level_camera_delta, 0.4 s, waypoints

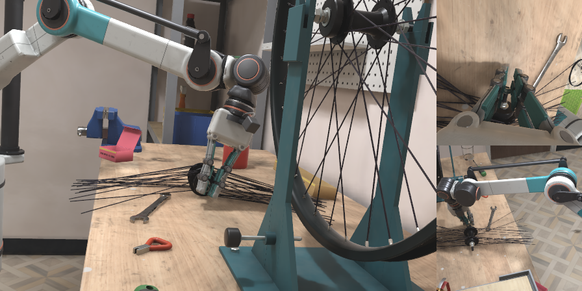R 4 232 938, -27 94 -22, -95 -30 -13, 14. Camera 275, 1 15 99, 100 -10 0

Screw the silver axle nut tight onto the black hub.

R503502501496501528510
